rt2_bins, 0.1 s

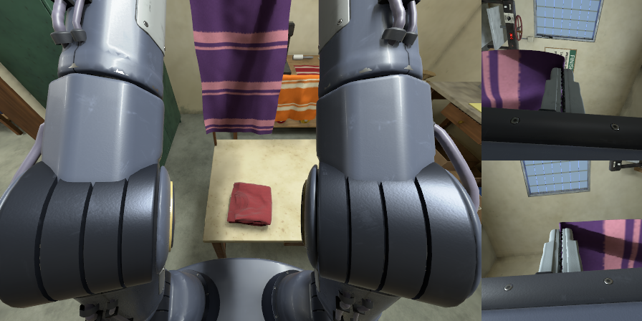R 589 -102 1631, 100 7 0, 0 0 -100, 2. L 588 95 1630, 100 -6 0, 0 -1 100, 2. Base. Head 0 50. Camera 49 0 1599, 64 0 -77, 0 -100 0

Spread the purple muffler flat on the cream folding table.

0 128 128 128 128 128 128 254 128 128 128 128 128 128 255 128 128 128 128 128
